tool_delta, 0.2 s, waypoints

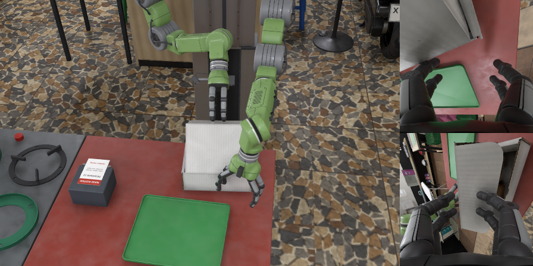R 20 969 1135, -5 64 -77, 4 77 64, 39, tips 18 -28 147, 18 27 146, -18 27 146, -18 -28 147. L 75 1116 936, -18 98 -7, 86 12 -49, 100, tips 18 58 147, 18 -58 147, -18 -58 147, -18 58 147. Base. Camera 1179, -3 68 74, 100 4 0

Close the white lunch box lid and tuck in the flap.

R500529523507500500501i500501500m500501500r500500500 L500500500500500500501i500499500m500500500r500500500 B500500500
